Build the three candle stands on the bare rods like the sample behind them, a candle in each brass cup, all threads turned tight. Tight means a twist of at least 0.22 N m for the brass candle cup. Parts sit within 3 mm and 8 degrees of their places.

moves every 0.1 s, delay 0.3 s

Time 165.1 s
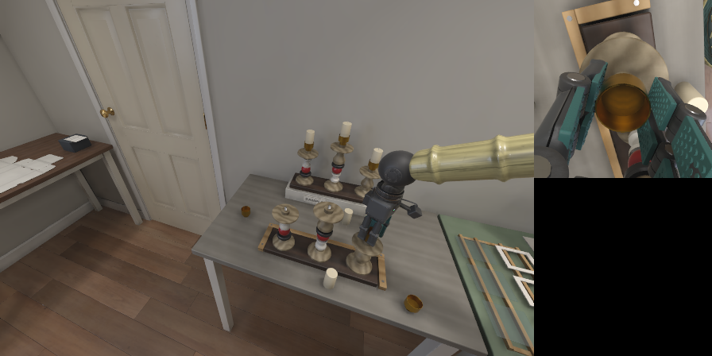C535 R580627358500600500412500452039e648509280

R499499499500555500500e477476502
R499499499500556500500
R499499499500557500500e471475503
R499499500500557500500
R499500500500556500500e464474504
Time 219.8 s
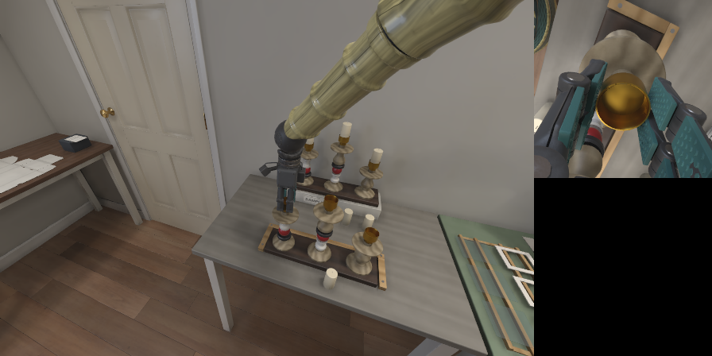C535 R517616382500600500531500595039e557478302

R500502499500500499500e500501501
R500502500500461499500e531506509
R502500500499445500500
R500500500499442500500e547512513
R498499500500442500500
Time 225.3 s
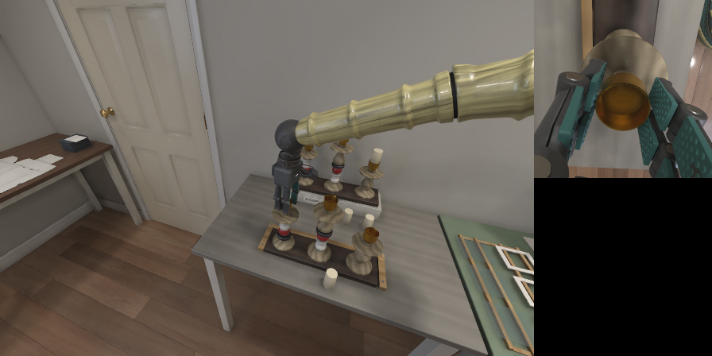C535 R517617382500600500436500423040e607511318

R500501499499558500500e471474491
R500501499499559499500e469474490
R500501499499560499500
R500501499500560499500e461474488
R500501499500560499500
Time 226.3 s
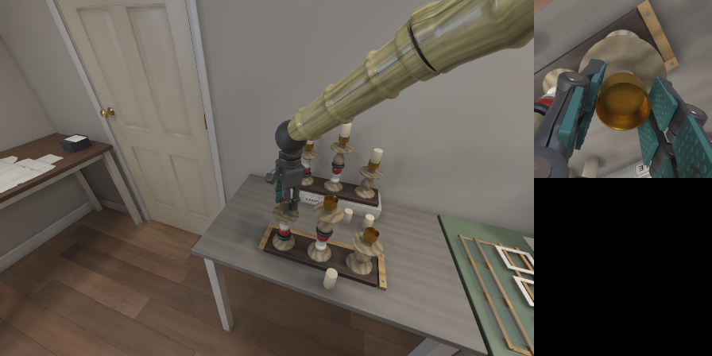C535 R517617382499600500474500596040e575484307

R500501499499560499500
R500501500500555499510e453495489
R500501500500516499509
R500501500500468499500
R501500500500445500500e543506511
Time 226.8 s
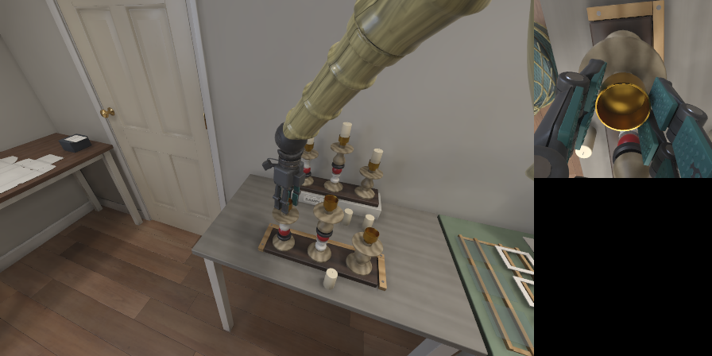C535 R518617382499600500581500559041e545476299

R501500500500440500500
R499500500500440500500e549513514
R499500500500441500500e549517514
R500500500500441500500
R500500500500440500500e545521513
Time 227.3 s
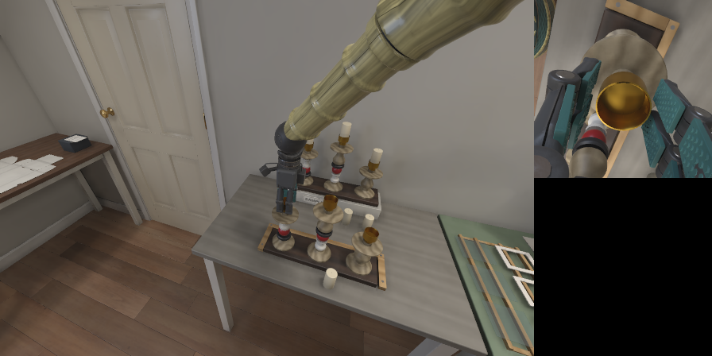C535 R517617382500600500507500600049e564480304

R499499499500441500500
R500500500500441500500e541526513
R500500500500440499500e539528513
R500500500500441500500
R499500500500442500500e531528511
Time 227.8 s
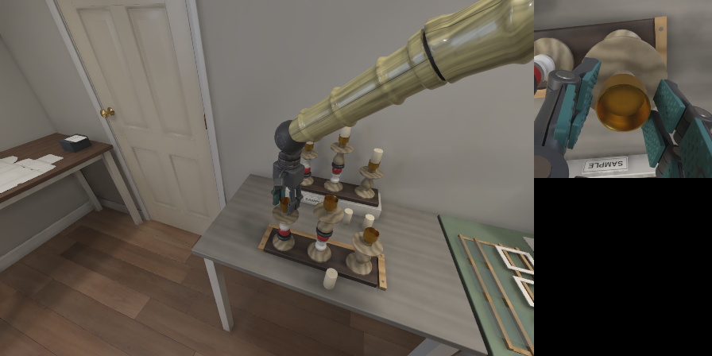C535 R518617382500600500414500550049e587492311

R499500499500443500500
R500500500500443500500e524527509
R500500500500443500500
R500501500500444499500e519526509
R499500499500445499500
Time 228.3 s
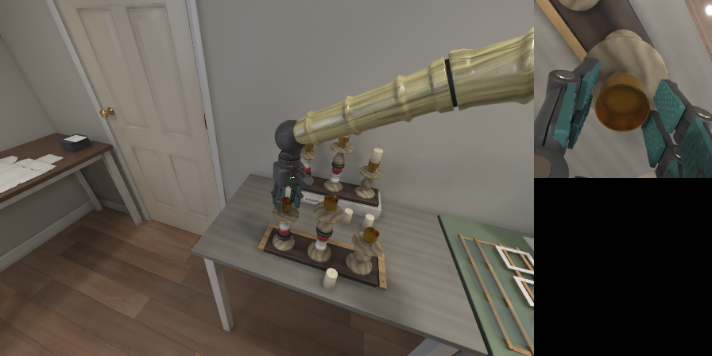C535 R517617382500600500415500447049e604506317

R499500500500446500500e516524507
R499500500500446500500
R500501500500446500500e513522506
R500500500500446500500e513522505
R500500500500446500500e511521505
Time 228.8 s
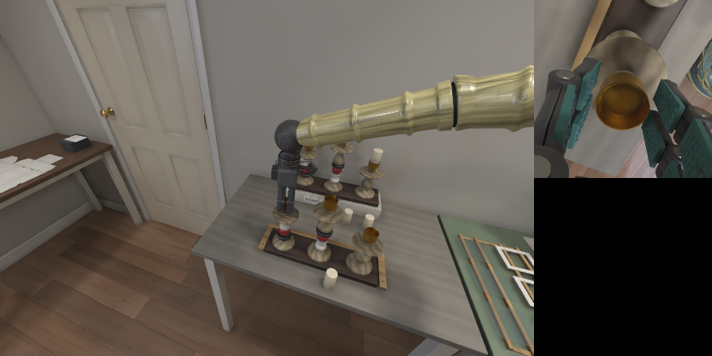C535 R517617382500600500492500400049e611517320

R500500500500447500500e509519504
R500500499500448500500e508518504
R499500499500448500500e507518504
R499500500500448500500
R500500500500448500500e505516504
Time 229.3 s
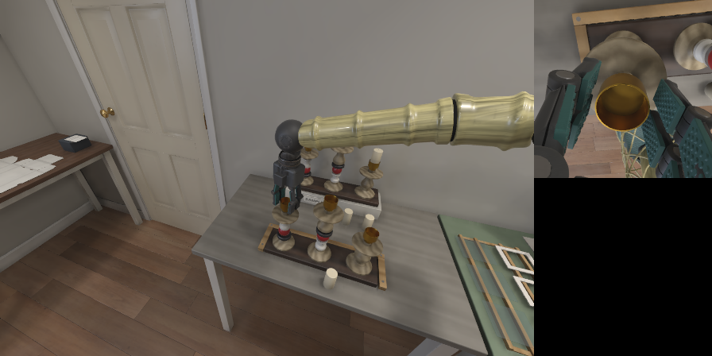C535 R518617382500600500580500440049e617528323

R500500500501448500500e506517504
R500500500501448500500
R500500500500448500500e504515503
R499500499500451499500
R500501500500467499500e502510502
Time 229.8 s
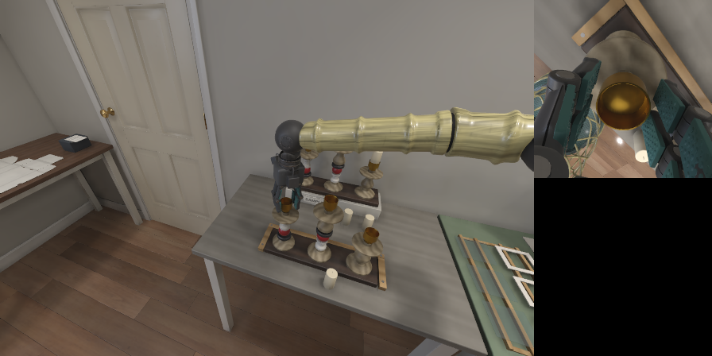C535 R518617381500600500595500532049e621537325

R500499500500488500500
hold
R499500500
hold
hold
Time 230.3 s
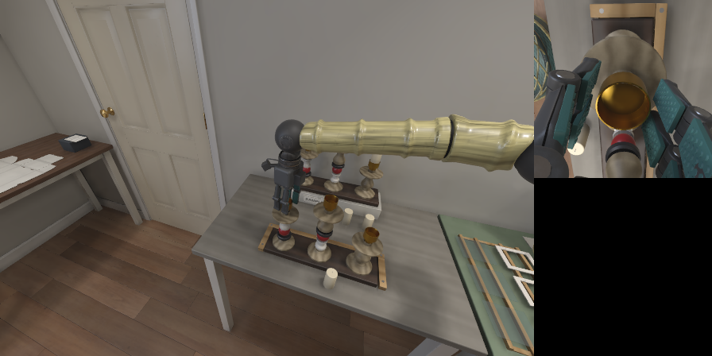C535 R518617381500600500561500579049e622542326

R500500500500521500460
R500500500500543500460e496488498
R499499500500552500460e496487498
R499499500500552500490
R499499500500552500490e495485497
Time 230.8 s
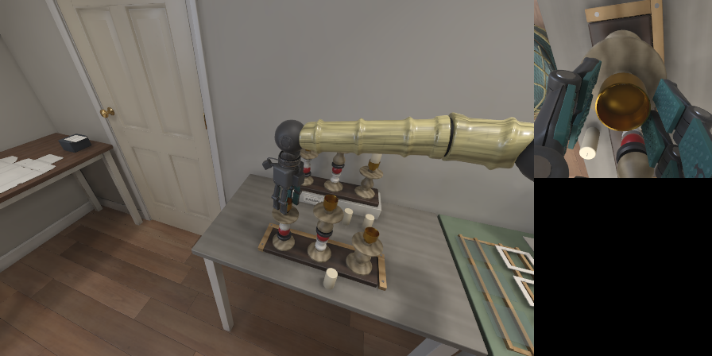C535 R518617382500600500577500564043e621541325

R499499501500552500490
R499499501500553500500e494485497
R499500500500552500500
R499500500500553500500e493483496
R499500500500553500500
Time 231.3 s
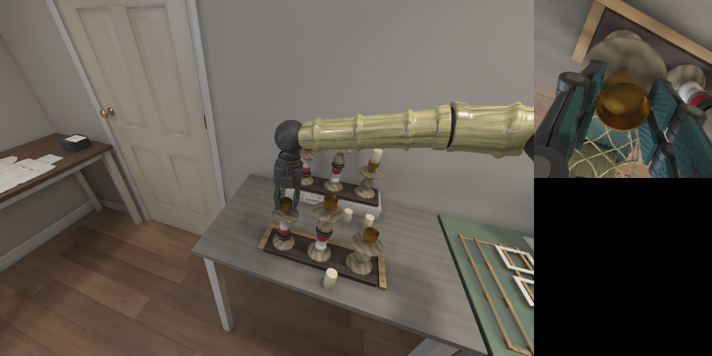C535 R517617382500600499593500463040e618531324

R499500500500553500500e491482496
R500500500500554500500e490481495
R500500500500555500500e489480495
R500500500500555499500e487479495
R499500500500555499500
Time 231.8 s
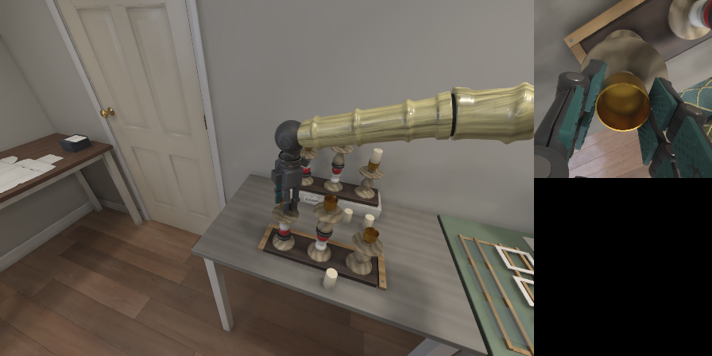C535 R517617382499600500529500404040e615524322

R499500500500555500500e483477494
R499500500500554500500
R499500500500555500500e481477493
R499500500500556500500
R499500500500557500500e476475491
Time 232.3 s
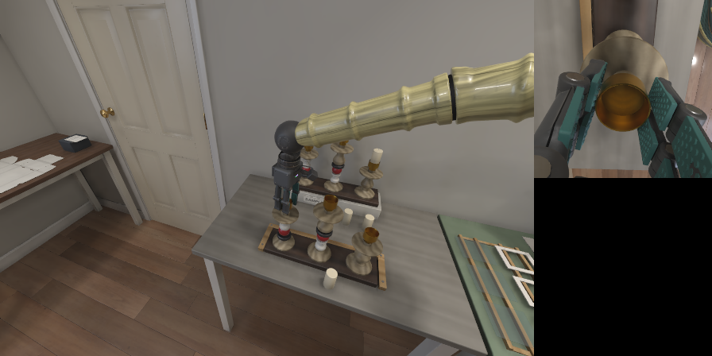C535 R517617382500600500427500432040e605509318

R499500500500558500500
R499500500500560500500e469473490
R499500500500560500500
R499500500500558500500e465475488
R499500500500546500500
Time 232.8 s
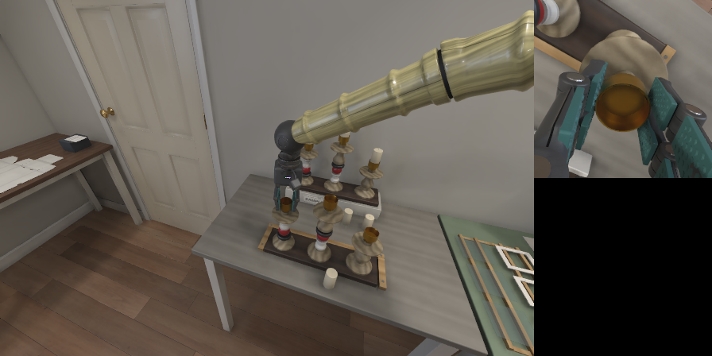C535 R517617382500600500402500521039e595498314

R499500500500529499500
R499500500500521499500e485491496
R499500500500520500500
R499500500500520500500
R499500500500521500500
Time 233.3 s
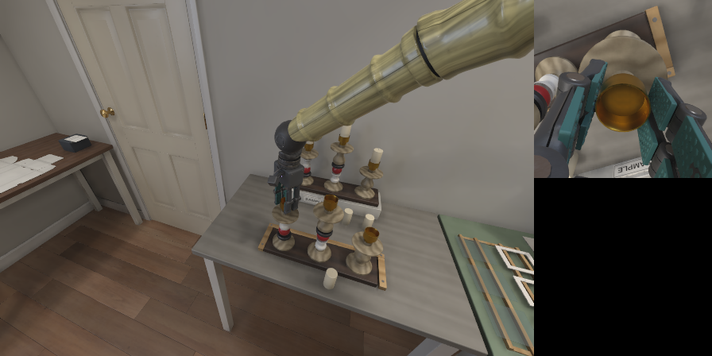C535 R517617382500600500453500588039e578486309

R499500500500534500500e474489493
R499500500500550500500e462486489
R499500500500558499500e454486487
R499500500500557499500
R500500500500545499500
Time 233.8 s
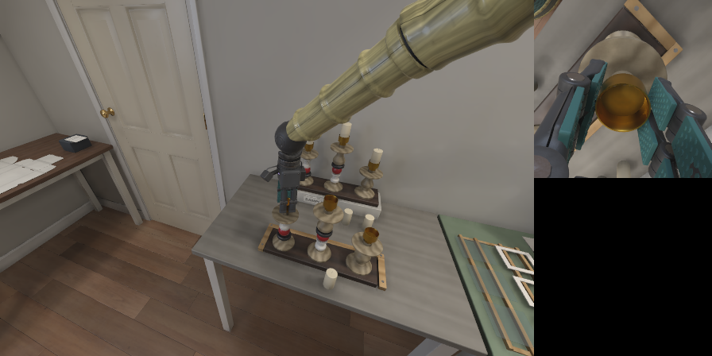C535 R517618382499600500500500600039e570483306

R500500500500529499500e474496494
R500500500500521499500
R500500500500519499500
R500500500500520499500
R500500500500516499510e485499497
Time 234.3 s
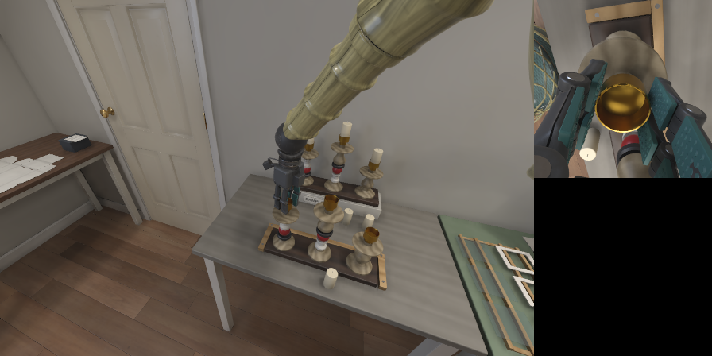C535 R517617382499600500573501568039e550477301

R500500500500490499500
R500500500501459499500e532504508
R500500500500443500500
R501500500500439500500e549511513
R500500500500439500500e549513513
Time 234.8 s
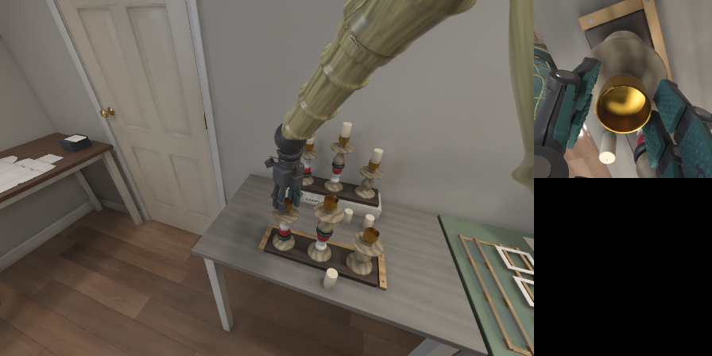C535 R517617382500600500571500571049e550477301

R499500499500441500500e547516514
R499499500500441500500
R500500500500441500500e544522513
R500500500500440500500
R500500500500440500500e541527513
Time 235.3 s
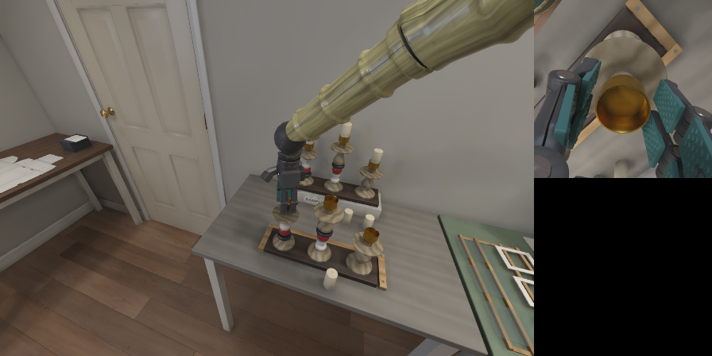C535 R517617382500600500477500597049e570483306

R499500500500440500500
R500500500500441500500e534528512
R500500500500441500500
R500500500500442500500e527528510
R499500499500444500500e524528510
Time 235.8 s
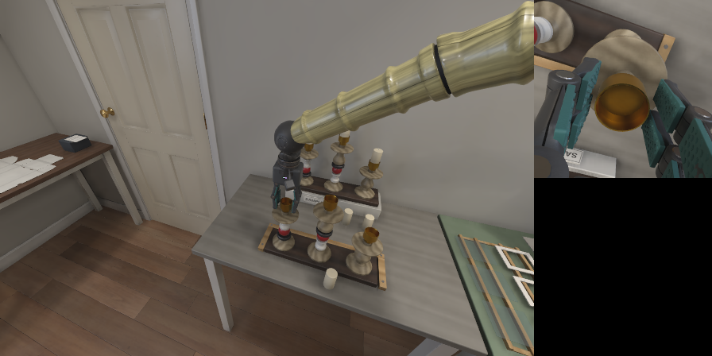C535 R517617382500600500402500522049e592496313

R499500500500445500500
R499500500500445500500e518525508
R499500499500445499500
R500500500500446499500e515523506
R500500500500445500500
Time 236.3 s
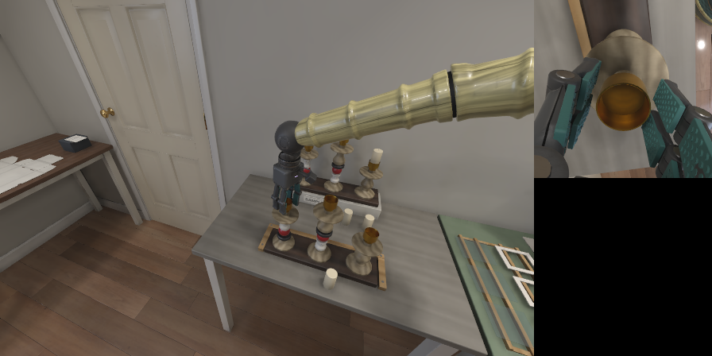C535 R517617382500600500442500418049e608513319

R500501500500446500500e514524506
R500500500500447500500
R499500499500448500500e509519505
R499500500500448500500
R500500500500448500500e508519504
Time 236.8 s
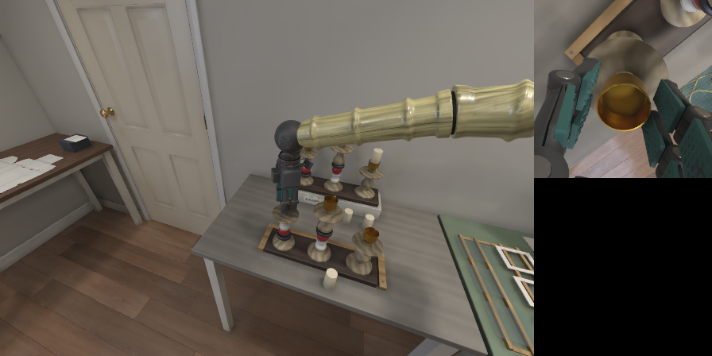C535 R517617382500600500538500408049e615524322

R500500500500448500500
R500500500500448500500e507518504
R499500500500449500500
R500500500500448500500e505515503
R500500499500448500500e505516503
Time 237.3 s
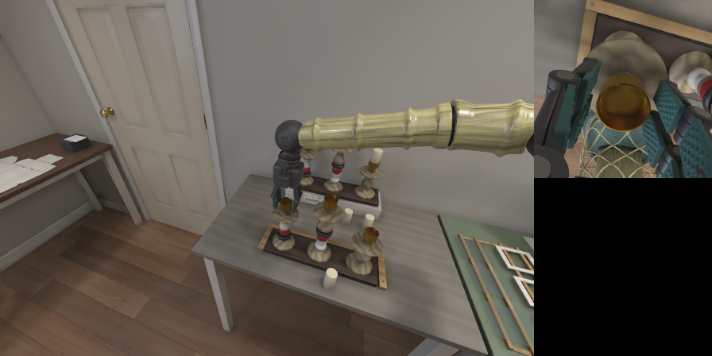C535 R517617382500600500595500470049e618532324

R500500500501448500500e505516503
R500500500501448500500
R499500500500464500500e502509502
R499500499500484499500
hold
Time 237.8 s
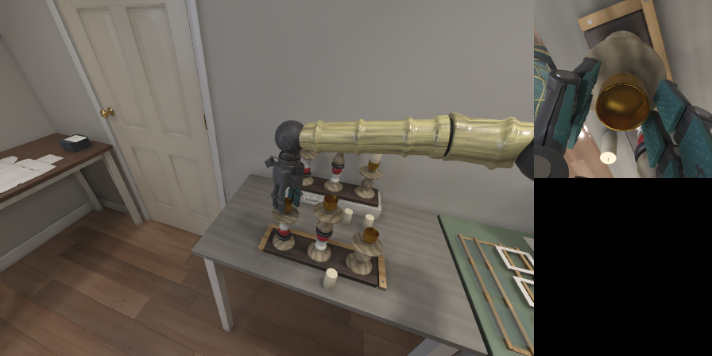C535 R518618382500600500572500569049e622541325

R500500500500500500500
hold
R500500500500501500460
R499499500500516500460
R499499500500537500460e498491498
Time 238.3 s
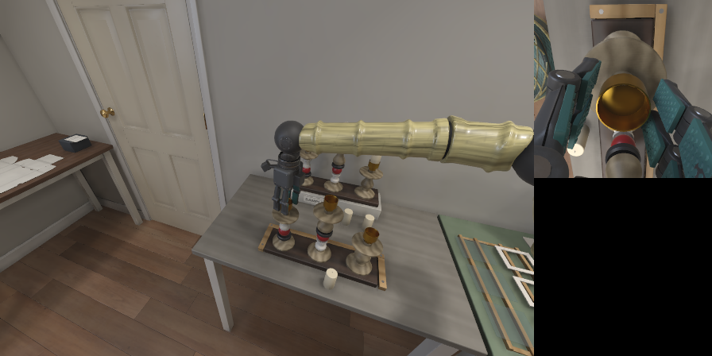C535 R518618382500600500561500579049e622543326

R499500500500549500460
R499500500500552500500e497487497
R499500500500553500500
R499500500500554500500e496486497
R499500500500553500500
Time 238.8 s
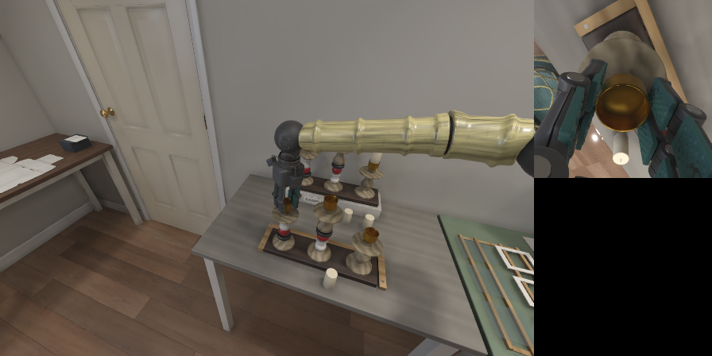C535 R517618382500600500597500526039e620538325

R499500500500553500500e495484496
R499500500500552500500
R499500500500553500500e493484496
R499500500500553500500
R499500500500553500500e492482495
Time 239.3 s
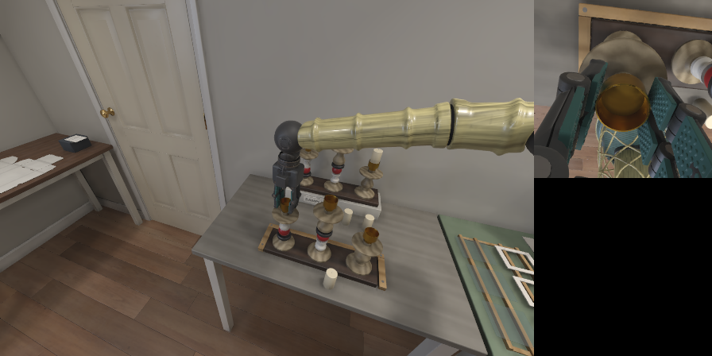C535 R517618382500600500574500433039e617529323

R499500500500552500500
R499500500500554500500e489480495
R499500500500554500500
R499500500500555500500e486478494
R499500500500555500500
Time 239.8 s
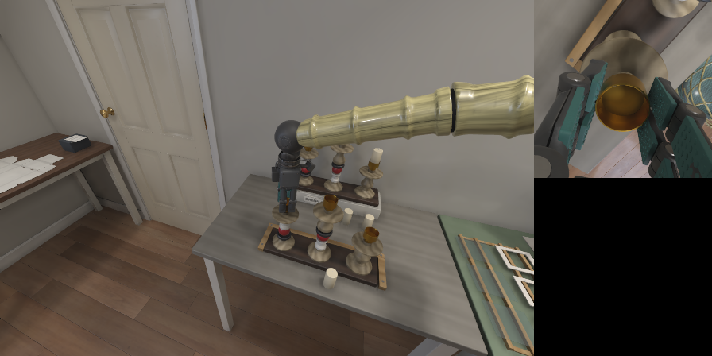C535 R517617382500600500494500400039e613521321

R499500500500556500500e481476493
R499500500500556500500e480477493
R499500500500555500500e478477493
R499500500500557500500
R499501500500558500500e470473491
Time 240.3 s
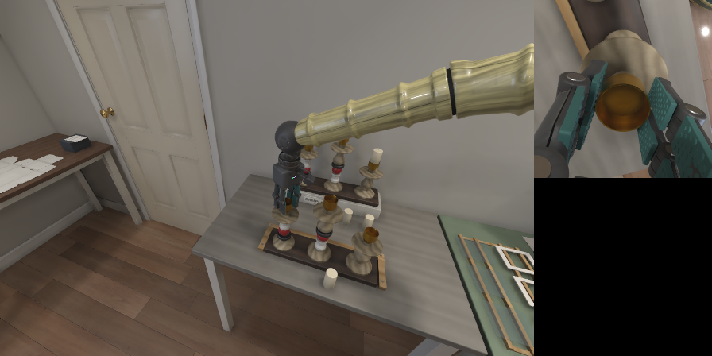C535 R517618382500600500411500454039e605508318

R499501500500558500500e469476491
R499501500500558500500
R499501500500558499500e463476489
R499501500500558499500
R499501500500558500500
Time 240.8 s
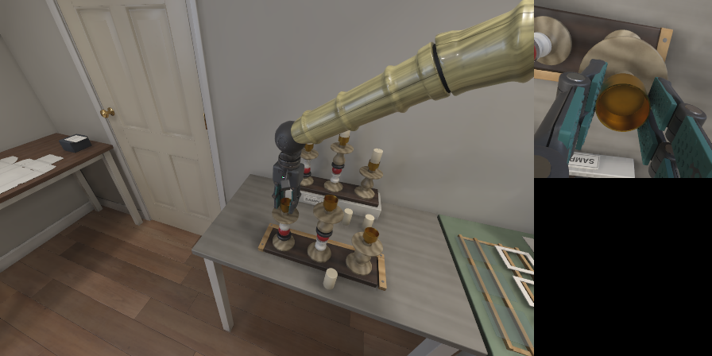C535 R517618382499600500417500556039e591495313

R500501500500545499510e466484491
R500501500500505499500
R500501500500466499500
R501500500500450500500e535519511
R500499500500448500500
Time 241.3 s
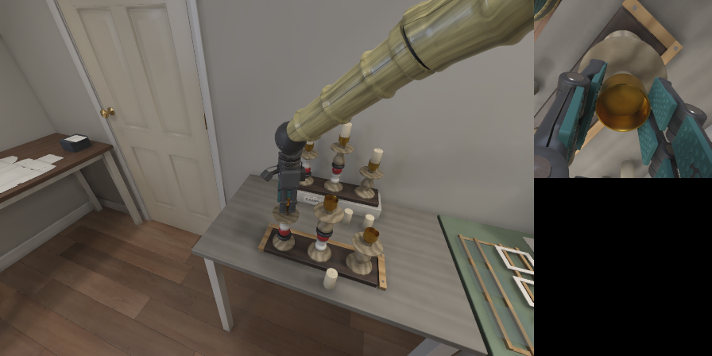C535 R518618382500600500494500600046e572484307

R499499500500448500500e536523511
R499500500500449500500
R500500500500449500500e531524510
R500500500500449500500
R500500500500449500500e526525509
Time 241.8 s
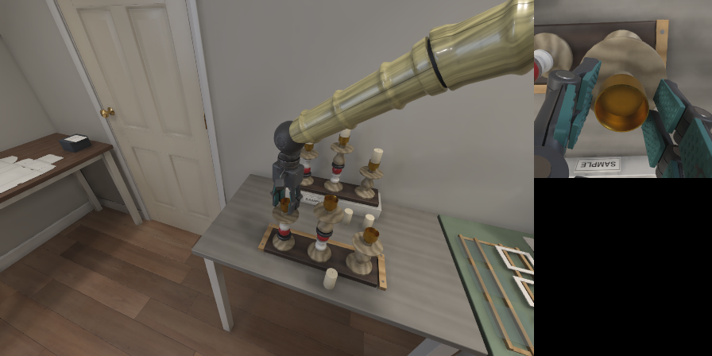C535 R517618382500600500412500547049e591495313

R499500500500449500500
R500500500500449500500e522524508
R500500500500448500500
R500500500500449500500e518524507
R499500499500455500500
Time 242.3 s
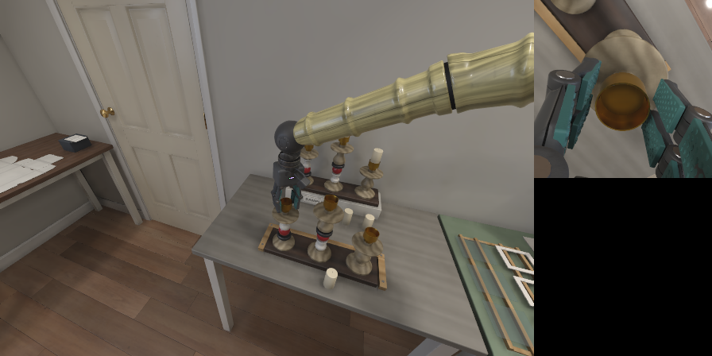C535 R517618382500600500411500455049e604508317

R499500500500474500500
R499500500
hold
R500500500500500500500
R500500500
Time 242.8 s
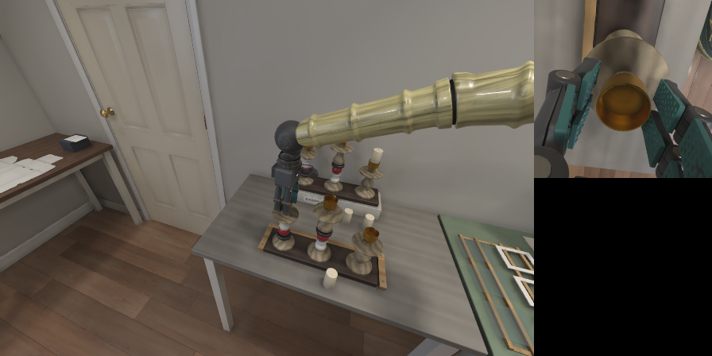C535 R517617382500600500453500412049e609515319

hold
R499500499500506500460e499500501
R500500500500521500460
R500500500500532500460e490487497
R499499500500529500490
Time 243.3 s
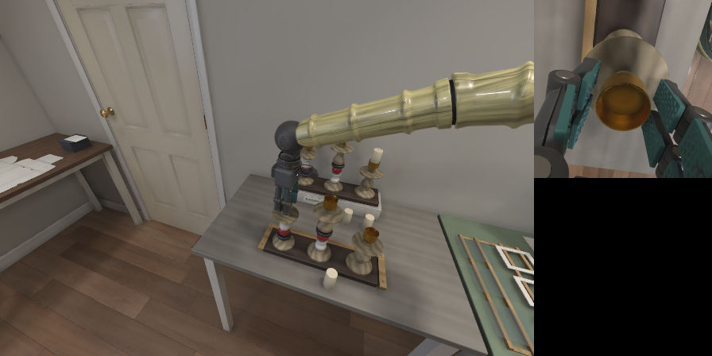C535 R517618382500600500450500413049e610515320

R499499500500522500490
R499499500500518500490e494493498
R499499500500517500500
R499499500500516500500
R499499500500515500500
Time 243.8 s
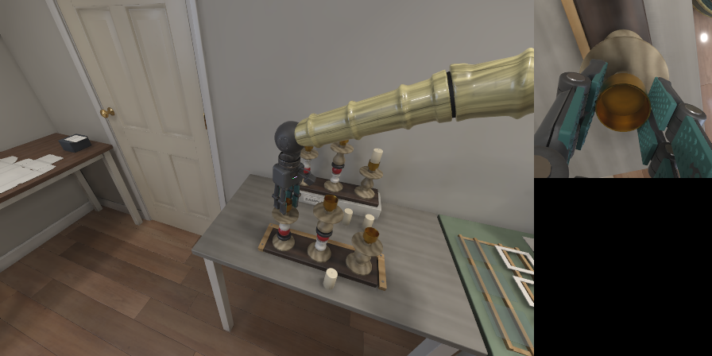C535 R517618382500600500418500442039e606510318

R499499500500511500500
R499499500500508500500
R499499500500507500500e499499500
R499499500500506500500
R499499500500506500500
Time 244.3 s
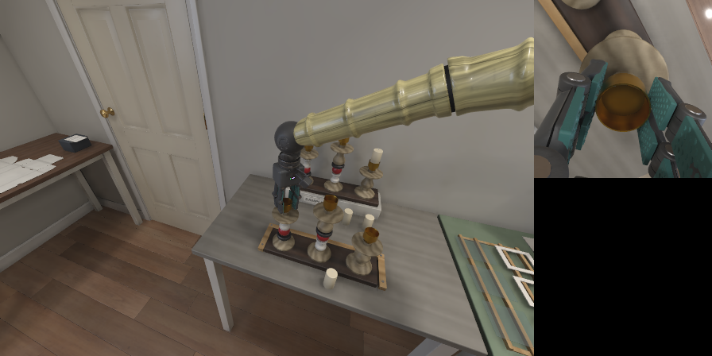C535 R517618382500600500407500464039e603506317

R499499500500506500500
R499500500500499500500
hold
hold
hold
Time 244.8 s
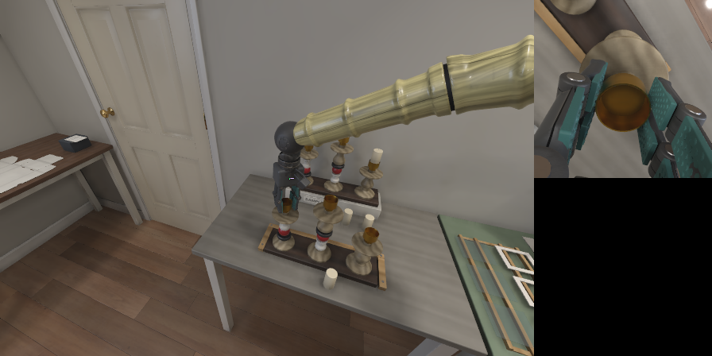C535 R517618382500600500404500473039e602505317

hold
R499500500500506500500
R499500500500512500500
R499500500500510500500
hold
hold
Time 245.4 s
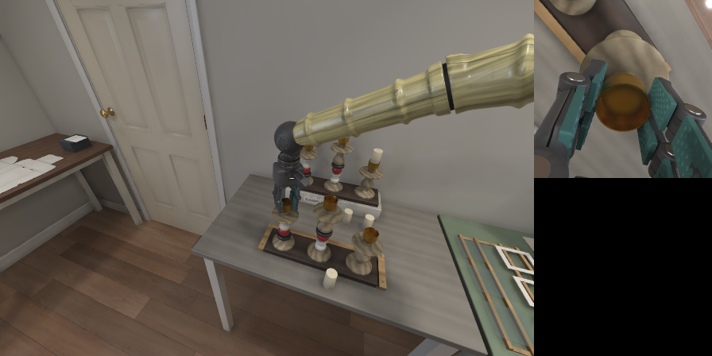C535 R517618382500600500402500479039e601504317

R499500500500501500520
hold
hold
hold
hold
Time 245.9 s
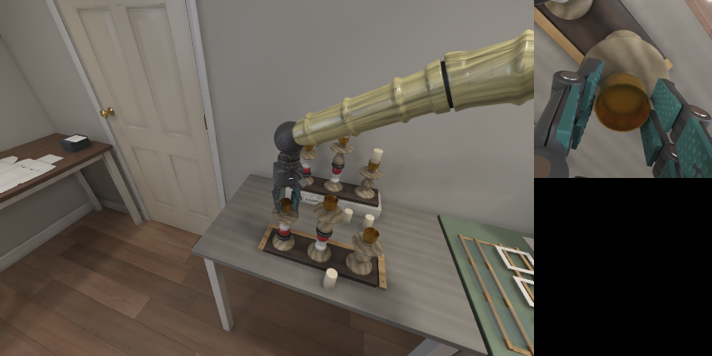C535 R517618382500600500402500482055e600504316

hold
R501485499e505497495
R502469498e508490488
R505454494e511482480
R510447488e515478473
R518449478e524478466
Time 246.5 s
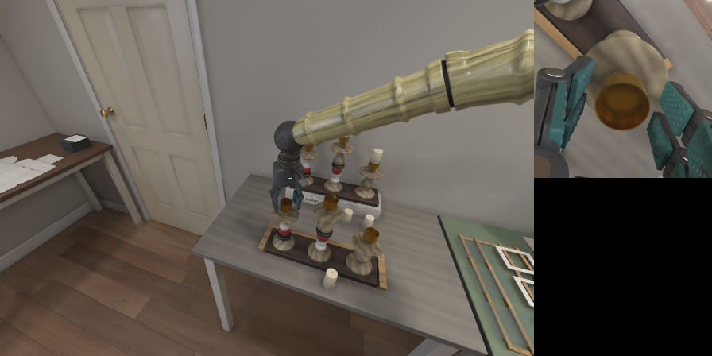C535 R517616382500600500402500482059e601503315

R527457469e531480461
R535471461e537485458
R539487456500500500497e541491457
R540506455e540499462
R538521458e537505469
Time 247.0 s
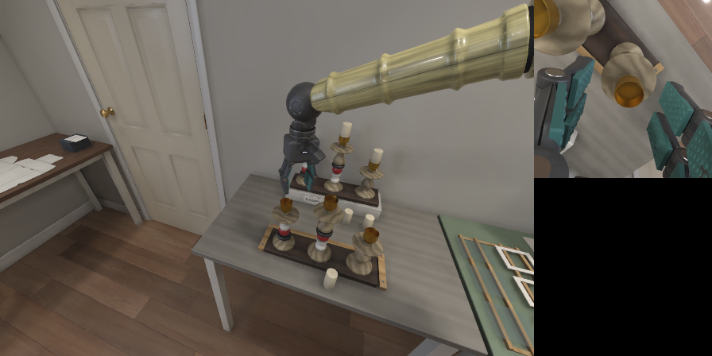C535 R527589371500600501402500482059e616491295

R531537465e529511482
R525549472e521514494
R518557479e513516505
R512560485499501500500e506517515
R507560491e500518522
